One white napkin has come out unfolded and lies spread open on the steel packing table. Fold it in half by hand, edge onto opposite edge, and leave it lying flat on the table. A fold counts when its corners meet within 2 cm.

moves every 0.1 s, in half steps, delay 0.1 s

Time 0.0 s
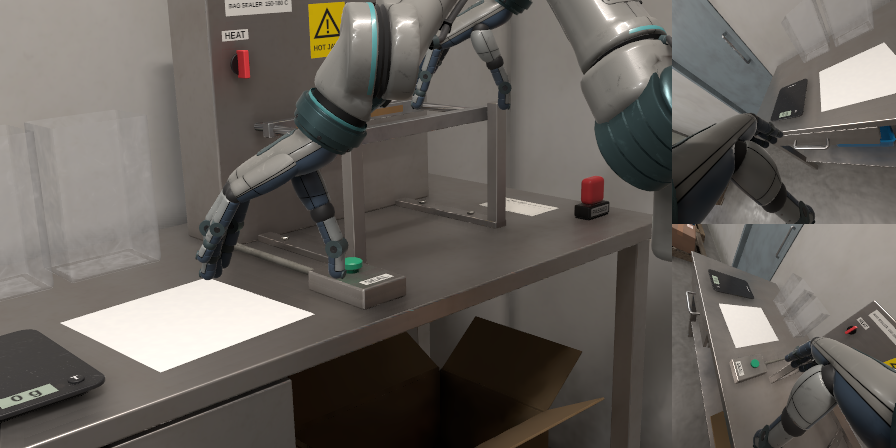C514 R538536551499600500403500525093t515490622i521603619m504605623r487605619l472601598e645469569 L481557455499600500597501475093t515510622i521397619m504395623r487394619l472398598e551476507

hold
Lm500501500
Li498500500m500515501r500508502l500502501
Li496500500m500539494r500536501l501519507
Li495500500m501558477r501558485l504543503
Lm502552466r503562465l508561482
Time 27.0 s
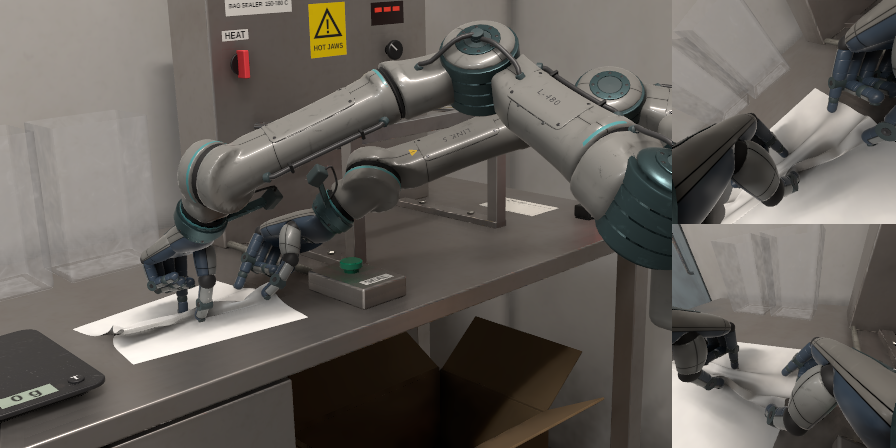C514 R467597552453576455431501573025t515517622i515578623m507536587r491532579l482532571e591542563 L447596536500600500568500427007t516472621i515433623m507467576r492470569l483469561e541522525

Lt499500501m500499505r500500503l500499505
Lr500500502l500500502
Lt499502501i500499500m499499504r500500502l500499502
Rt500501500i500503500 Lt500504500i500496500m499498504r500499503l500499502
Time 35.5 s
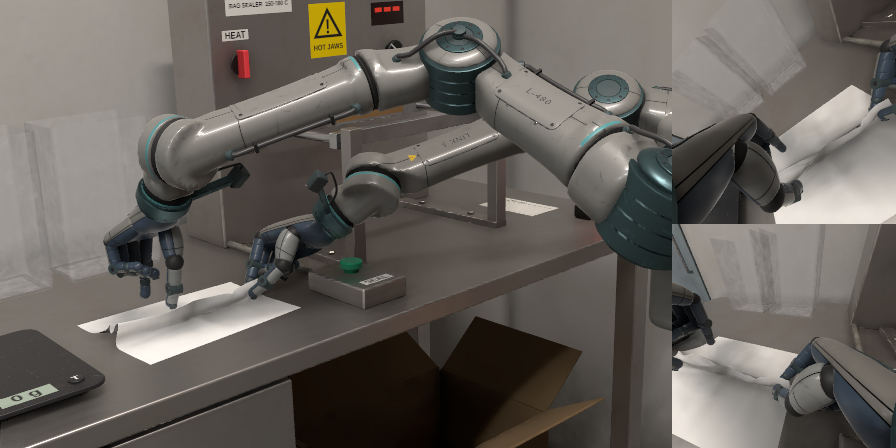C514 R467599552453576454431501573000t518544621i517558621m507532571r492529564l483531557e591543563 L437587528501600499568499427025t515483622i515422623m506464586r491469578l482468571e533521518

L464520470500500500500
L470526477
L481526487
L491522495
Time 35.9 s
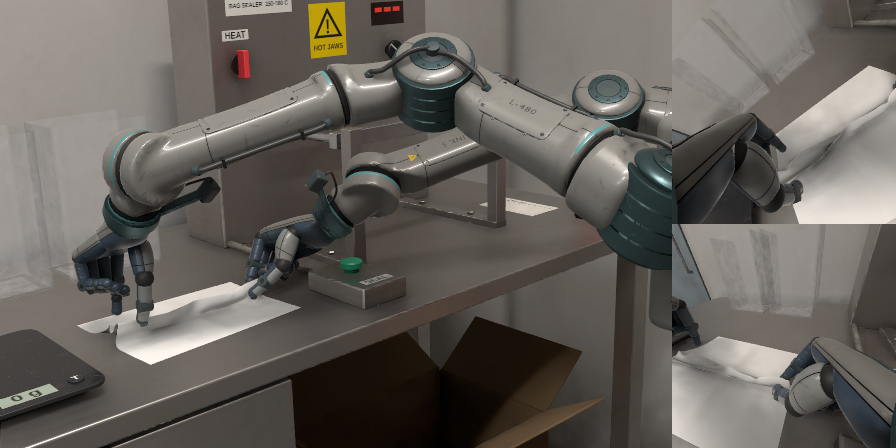C514 R467599552453576454431501573000t518544621i517558621m507532571r492529564l483531557e591543563 L429591521501600499568498426025t515483622i515422623m506464586r491469578l482468571e525525513

L496514499
hold
hold
hold
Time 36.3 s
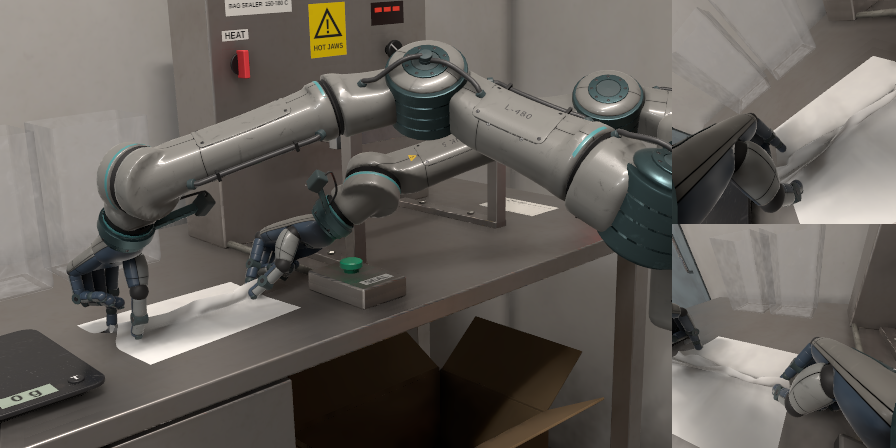C514 R467599552453576454431501573000t518544621i517558621m507532571r492529564l483531557e591543563 L428594520501600499568498426025t515483622i515422623m506464586r491469578l482468571e523526512

hold
L497502501
L497504501
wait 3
L497508501t500498500
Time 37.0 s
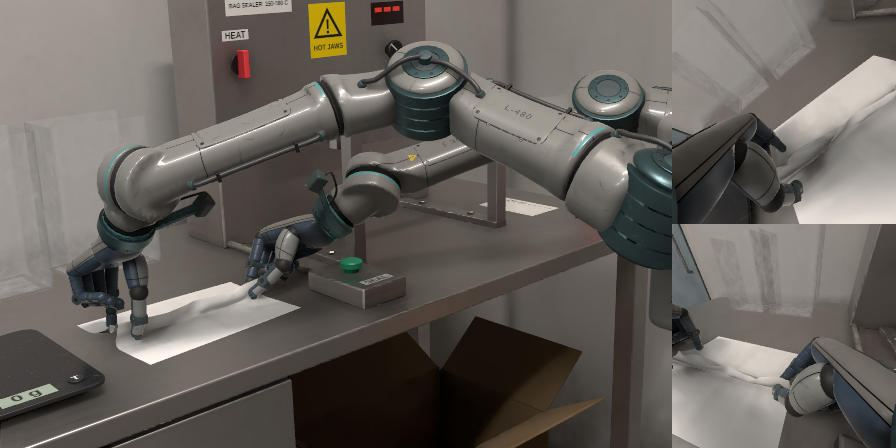C514 R467599552453576454431501573000t518544621i517558621m507532571r492529564l483531557e591543563 L428594520501600499568498426025t515483622i515422623m506464586r491469578l482468571e523526512

L497512501t501493499i501504500m500500498r500501497l501500498
L499512502t500495500i500508500m500499500r500500499l501499500
Lt500496500i500504500
Lt499498501i499504500r500500501
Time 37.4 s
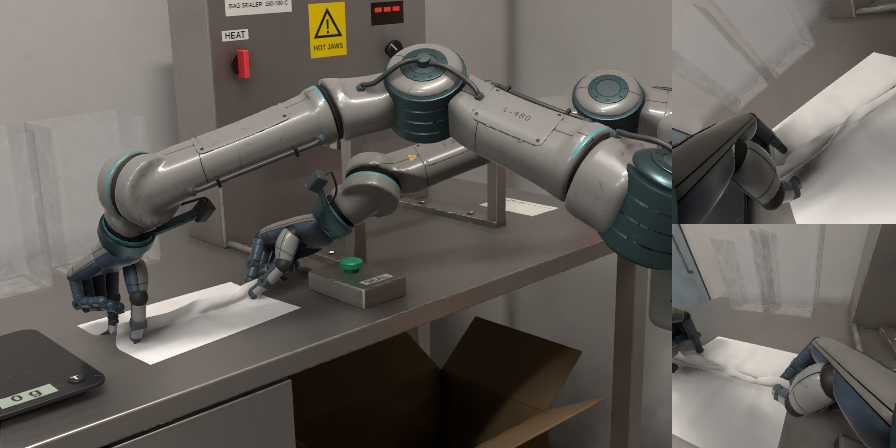C514 R467599552453576454431501573000t518544621i517558621m507532571r492529564l483531557e591543563 L428596521501600499568498426018t515478622i515427623m506464586r491469577l482468570e523527512

L498502499t500492500i500507499m500500501l500500501
Lt500498499i500509499m500501500r500500499
Lt500497500i500505500r500500499
Li500499500
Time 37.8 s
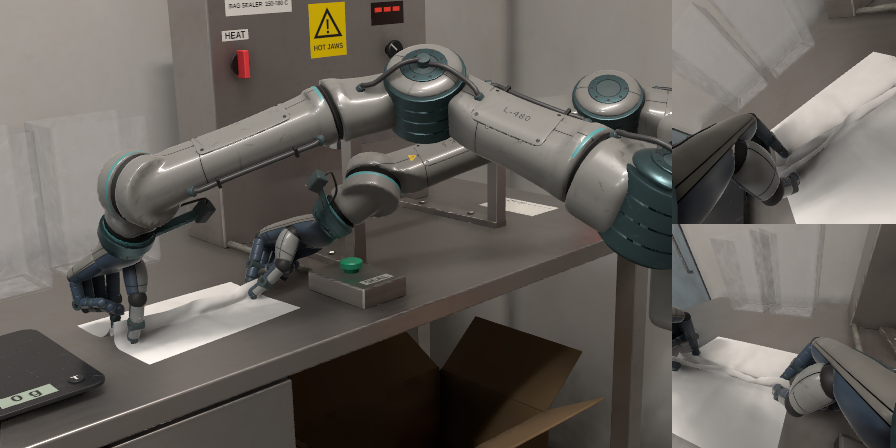C514 R467599552453576454431501573000t518544621i517558622m507532571r492529564l483531557e591543563 L428596521501600499568498426009t515473621i515435622m506464587r491469578l481468570e523527512

Lt501494499i501503500m500501498r500501498l501500498
Lt501490498i501508499m501502496r500501496l502501496
Lt501490497i501509498m501502496
L499504502t500492498i501508498m500502496r500501496l502500496
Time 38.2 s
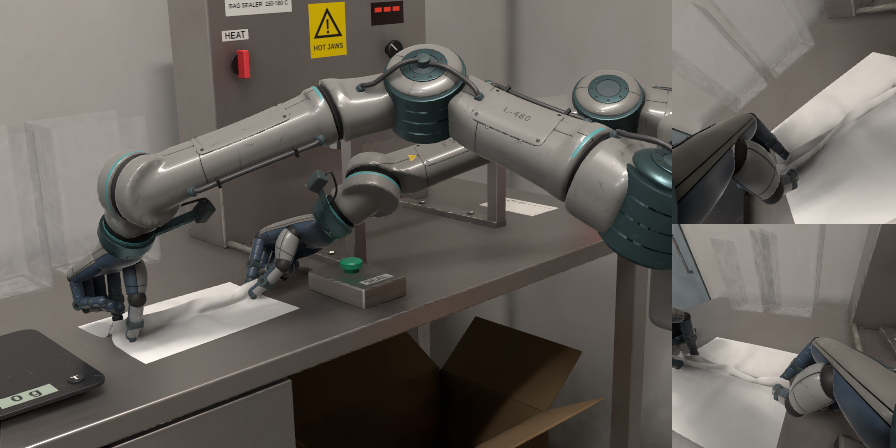C514 R467599552453576454431501573000t518544621i517558622m507532571r492529564l483531557e591543563 L428596521501600499568498426000t516467621i516439622m506465584r491469576l482469568e523527512

Lt500494499i501506499m500502496r500501496l502500496
L498504499m500501496r500501496
L498502499t500497500m500501496r500501496l501501496
Lt500494499i501505498m500501496r500501496l500501496
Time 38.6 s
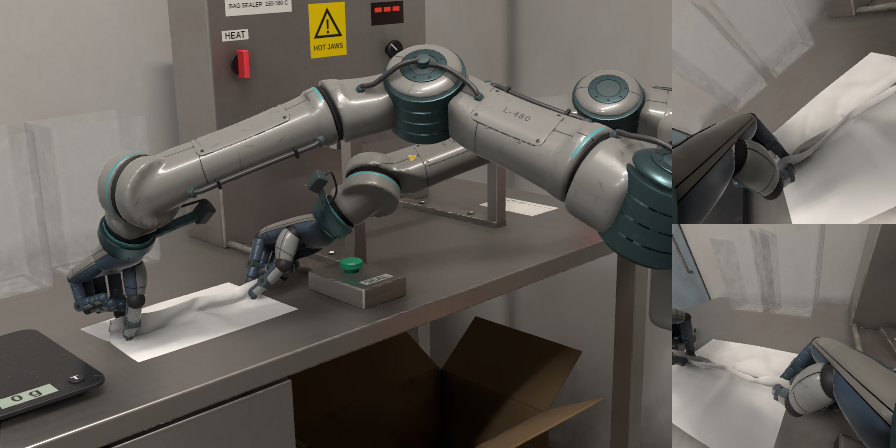C514 R467599552453576454431501573000t518544621i517558621m507532571r492529564l483531557e591543563 L428596520501600499568498426000t516461620i517446621m507467579r492471572l484469563e523527512

Lt500493499i501506498m500501496r500501496
Lm500501496r500501496l500500497
Li501507498m500501496r500500496
Lr500500496l501499498
Lm500500497
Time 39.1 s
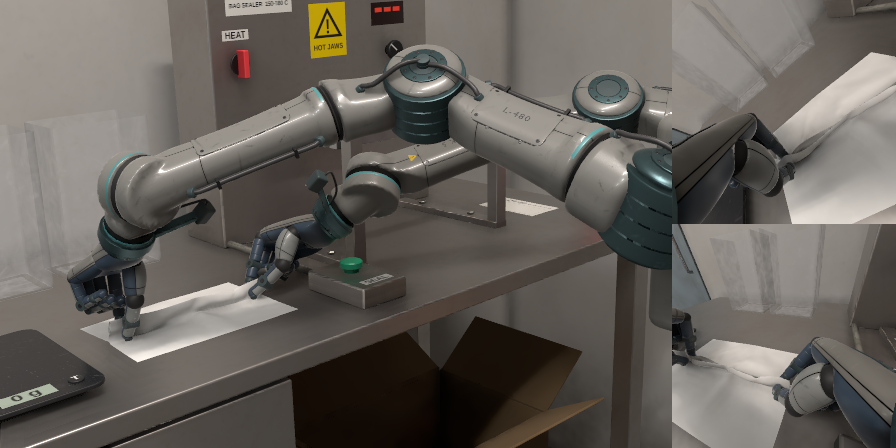C514 R467599552453576454431501573000t518544621i517558621m507532571r492529564l483531557e591543563 L428596521501600499568498426000t516459620i517444621m507469574r492472567l483470558e523527512

Lt500494498r500500497
hold
Li501508497m500499498
Lr500499498
hold
Ll500500501
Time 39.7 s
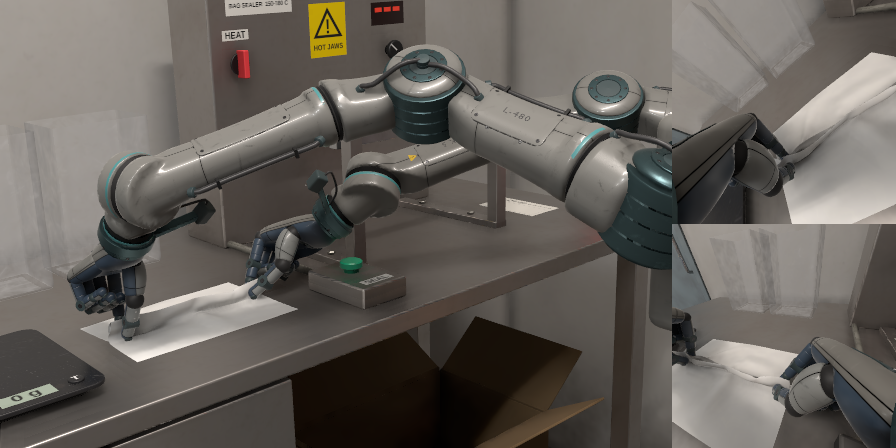C514 R467599552453576454431501573000t518544621i517558621m507532571r492529564l483531557e591543563 L428596521501600499568498426000t515459620i517444621m507468570r492471565l484469556e523527512

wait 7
Li501508498
hold
hold
Lt501492498
Li502508498
hold
hold
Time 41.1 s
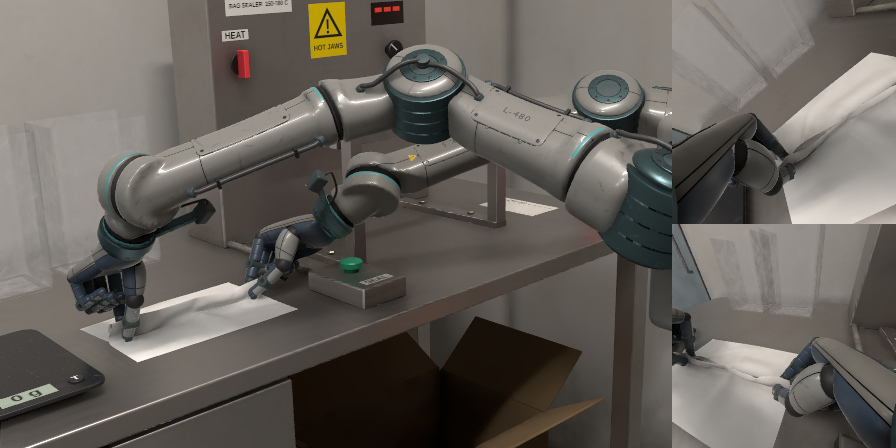C514 R467599552453576454431501573000t518544621i517558621m507532571r492529564l483531557e591543563 L428596521501600499568498426000t516459621i518445621m507467570r492471564l483469556e523527512

Li500509497
Lt500491497i500509497
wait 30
R500490500505500504500 L500492500503500503500
R500472500510500508500e508476507 L500478500508500507500
R498454499513502511500t499506498i501493498e512474508 L500460500515500512500
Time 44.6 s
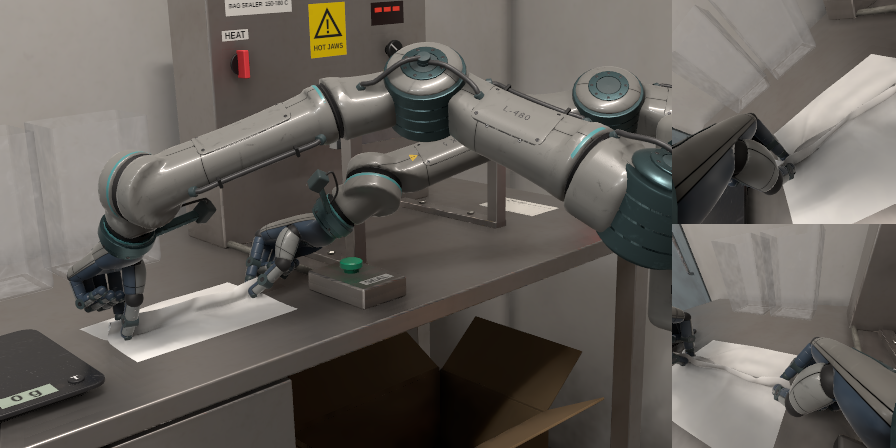C514 R467597552452576456431498572000t517544621i516558622m507532571r492529564l483531557e591541563 L428595521499600500568501427000t515459622i517445621m507467570r492471564l483469556e523527512

R500446500516502514500t498503499i500496499m500500501r499501500l501500502e510472508 L500450500516500514500
R497444501517500517500t498502499m500501504r499501502l501500504e510472508 L499448502517500517500
R496448505516500516500m500501505r499501503l501500505e512476508 L497450503517500517500
R496450505516500516500i501496499m500501505r500500503l500500505e509478505 L496450505516500514500
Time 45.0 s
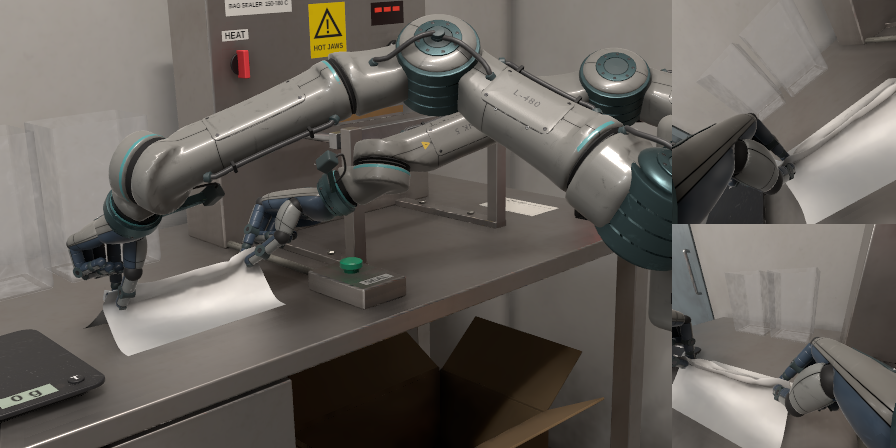C514 R466586553443575465433482572000t516544621i516558622m506533573r492529566l483531558e593535565 L427584521488598513567518428000t515459622i517445621m507467570r492471564l483469556e526519511

R495450502517500517500m500500504r500500502e508480501 L497452503516500514500
R497456501514500514500l500500503 L497456501514500514500
R500466500511500510500m500500503 L499466502511500510500
R499480502506500506500 L499482502506502506500
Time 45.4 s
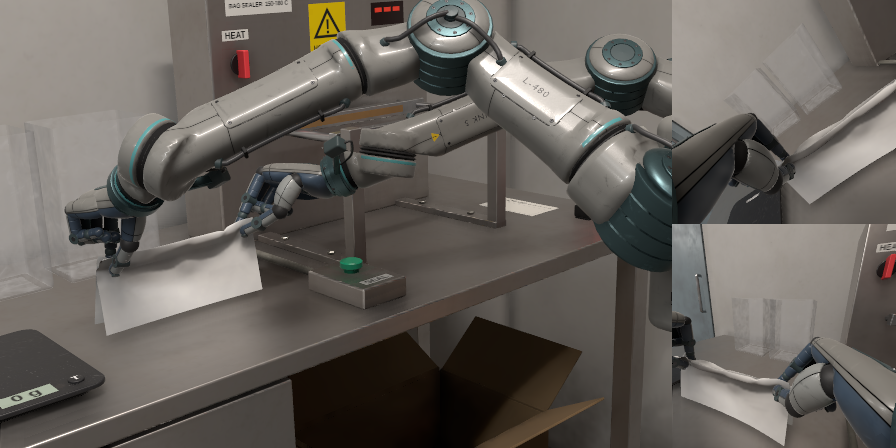C514 R465576553436572474435467569000t516543621i517558621m506533575r492529570l482531562e595531566 L426574522478595524564532431000t515459622i517445621m507467570r492471564l483469556e529513508

hold
hold
hold
hold
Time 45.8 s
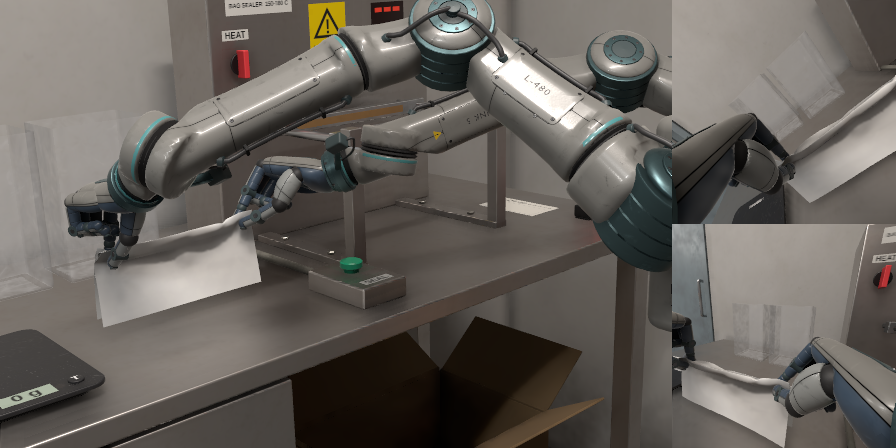C514 R465574554434571475436465568000t516543621i517558621m506533576r492529570l482531562e595530566 L426572522476594525563535431000t515459622i517445621m507467570r492471564l483469556e530512508

hold
L500500500
L501500498
hold
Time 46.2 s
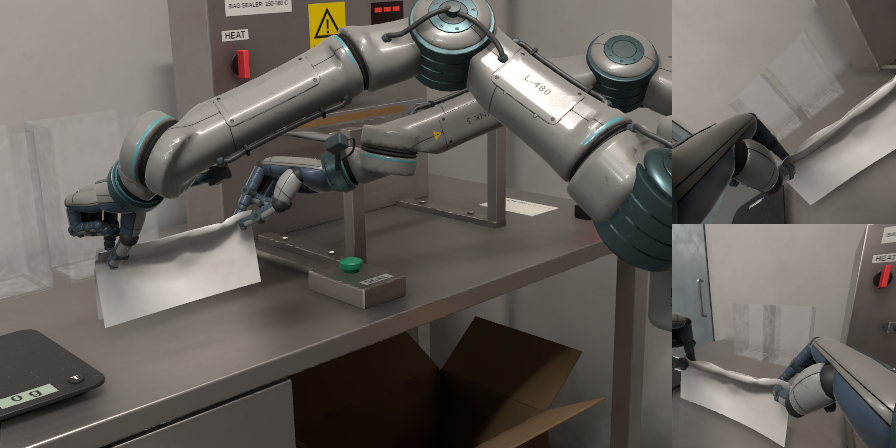C514 R465574554434571475436465568000t516543621i517558621m506533576r492529570l482531562e595530566 L426572522476594525563535431000t515459622i517445621m507467570r492471564l483469556e530512508

hold
hold
hold
hold
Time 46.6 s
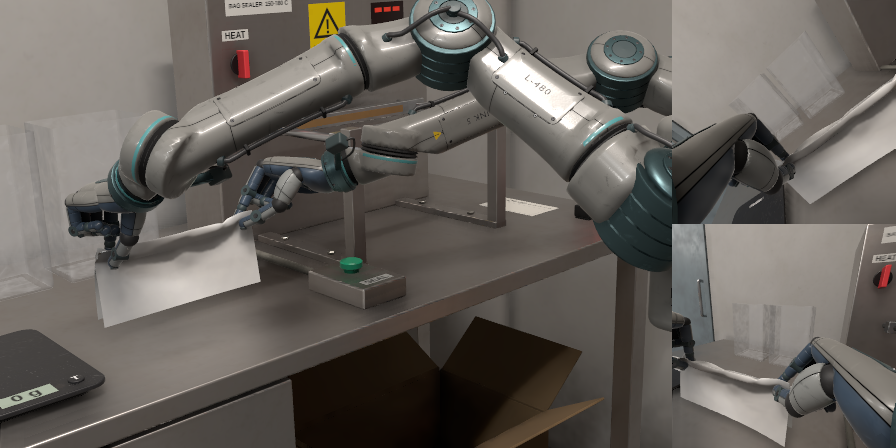C514 R465574554434571475436465568000t516543621i517558621m506533576r492529570l482531562e595530566 L427572522476594525563535431000t515459622i517445621m507467570r492471564l483469556e530512507

hold
hold
hold
hold
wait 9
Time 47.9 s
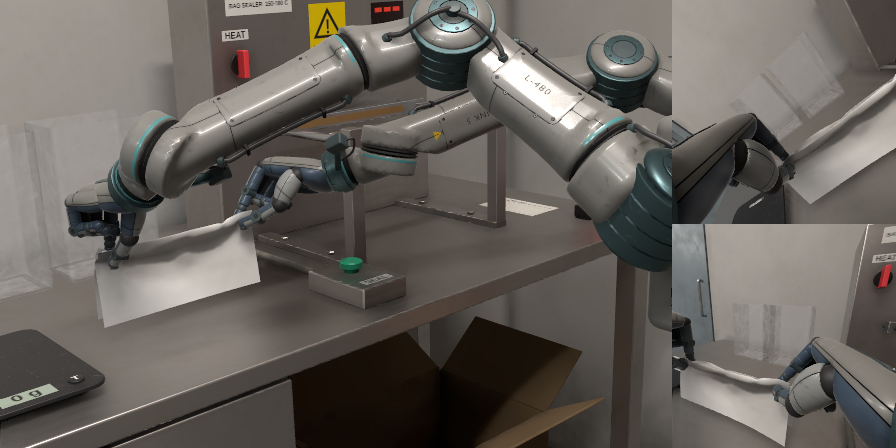C514 R465574554434571475436465568000t516543621i517558621m506533576r492529570l482531562e595530566 L427572522476594525563535431000t515459622i517445621m507467570r492471564l483469556e530512507

hold
hold
hold
hold
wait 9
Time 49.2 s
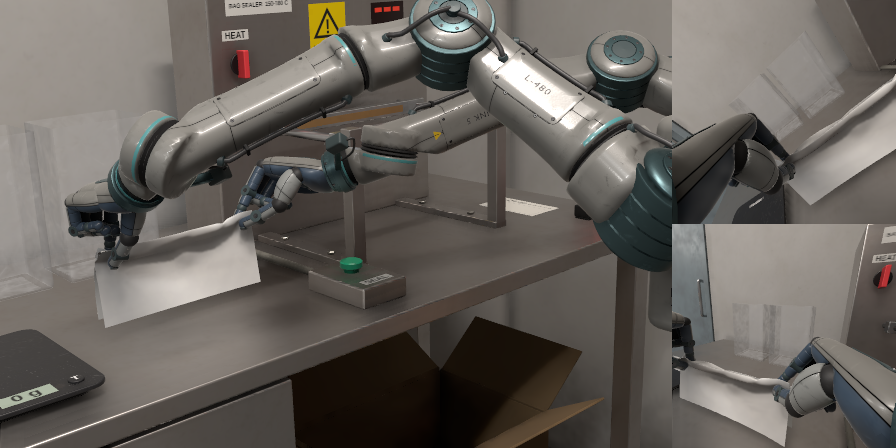C514 R465574554434571475436465568000t516543621i517558621m506533576r492529570l482531562e595530566 L427572522476594525563535431000t515459622i517445621m507467570r492471564l483469556e530512507

hold
hold
hold
hold
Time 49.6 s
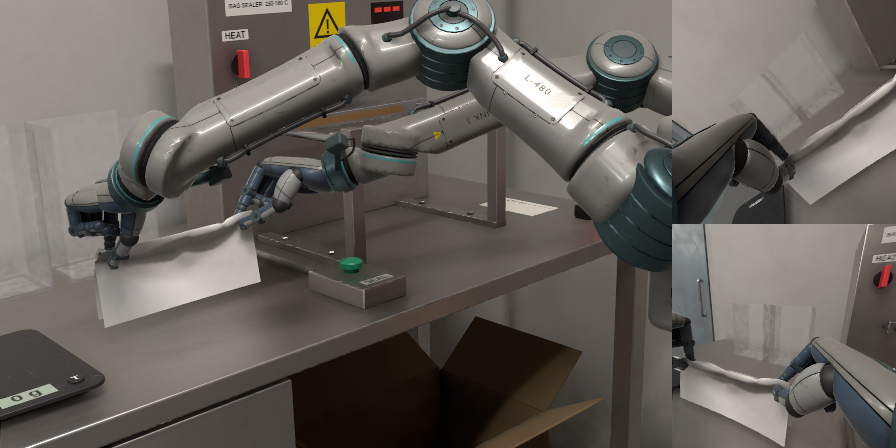C514 R465574554434571475436465568000t516543621i517558621m506533576r492529570l482531562e595530566 L427572522476594525563535431000t515459622i517445621m507467570r492471564l483469556e530512507

hold
hold
hold
hold
hold
